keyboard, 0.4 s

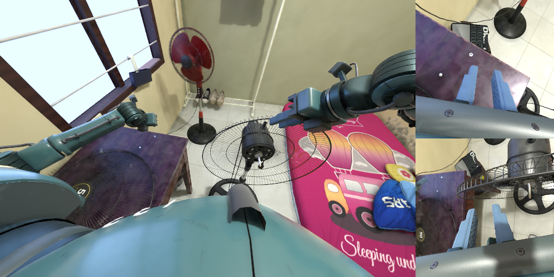R 194 259 286, -36 80 48, 92 38 6, 24. L -281 471 505, -7 80 59, 99 0 11, 23. Base. Head 11 49. Camera 1394, 0 75 66, 100 0 0

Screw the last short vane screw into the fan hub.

R> a4 r3 s2 i13 q29 l1 L> a46 f55 s4 k1 q27 j1
